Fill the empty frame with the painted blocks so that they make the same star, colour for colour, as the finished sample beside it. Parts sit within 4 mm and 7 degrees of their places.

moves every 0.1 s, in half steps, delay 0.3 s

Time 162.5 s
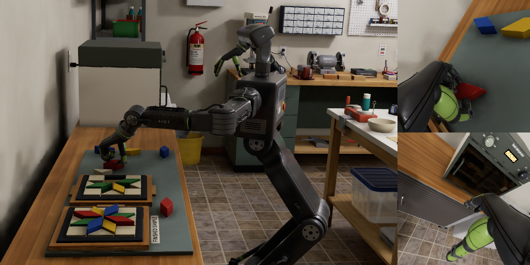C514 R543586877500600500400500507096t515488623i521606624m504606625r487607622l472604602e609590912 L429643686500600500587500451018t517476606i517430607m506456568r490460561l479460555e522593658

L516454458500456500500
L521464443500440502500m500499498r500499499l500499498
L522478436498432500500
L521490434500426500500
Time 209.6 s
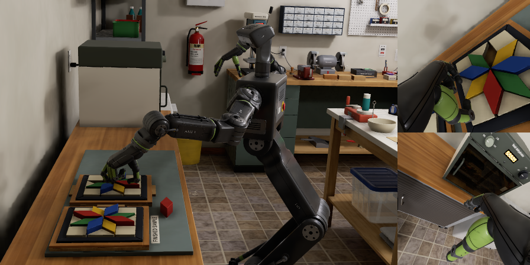C514 R543586877500600500400500507096t515488623i521606624m504606625r487607622l472604602e608590912 L447636613500600503599500515022t517479606i517428607m507456571r490460563l478461557e530600656

L592504452498476498500l500500501
L579508459500482498500
L554512473500488498500
L530516486
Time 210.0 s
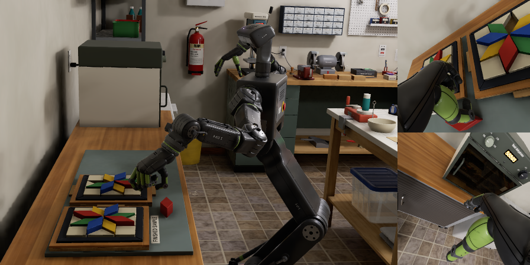C514 R543586877500600500400500507096t515488623i521606624m504606625r487607622l472604602e609590912 L470636601499600501593500537022t517479606i517428607m507456574r490460566l479461559e546608655

L511512496
L502504502498500500500
L498498502
hold
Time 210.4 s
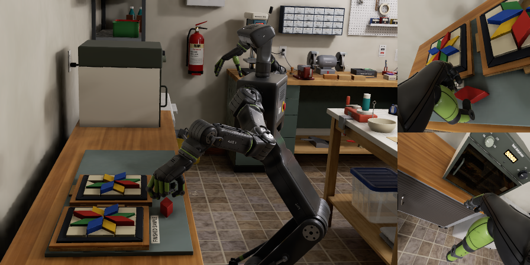C514 R543586877500600500400500507096t515488623i521606624m504606625r487607622l472604602e608590912 L480639596500600501590500544022t517479606i517428607m507456574r490460566l478461559e553611655

L498498502
L498508502
L498518502
L498518502
L498512502
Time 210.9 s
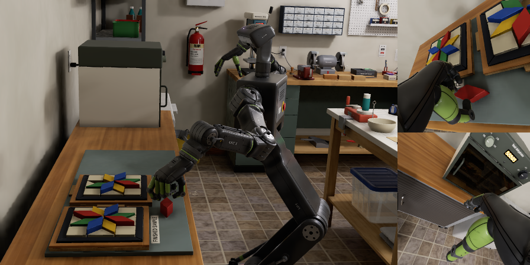C514 R543586877500600500400500507096t515488623i521606624m504606625r487607622l472604602e608590912 L481640595500600500590500544022t517479606i517428607m507456574r490460566l478461559e554611655

L498506502
hold
hold
hold
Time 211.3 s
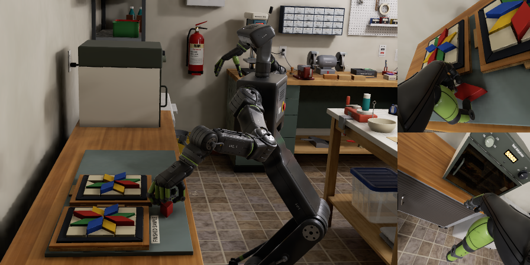C514 R543586877500600500400500507096t515488623i521606624m504606625r487607622l472604602e608590912 L481643595500600500590500544022t517479606i517428607m507456574r490460566l478461559e554612656

hold
hold
L496496503
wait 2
L498496502
hold
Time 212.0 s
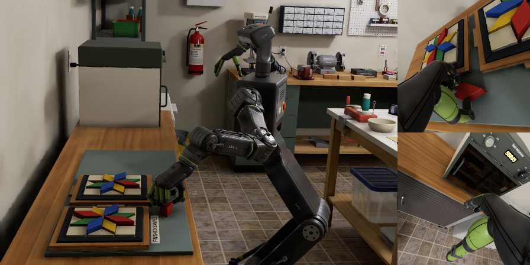C514 R543586877500600500400500507096t515488623i521606624m504606625r487607622l472604602e609590912 L481644595500600500590500544022t517479606i517428607m507456574r490460566l479461559e554612656

Lt500495500i500504500
L498498502
Li500504501
Lt500500499i500501500
Lt500498499i501503499m500500498r500500498l500500498
Lt500495498i501505497m500500497r500500497l501500497
Lm500500497r500500497
Lt501494498i501506498m500500497r500500497l501499498
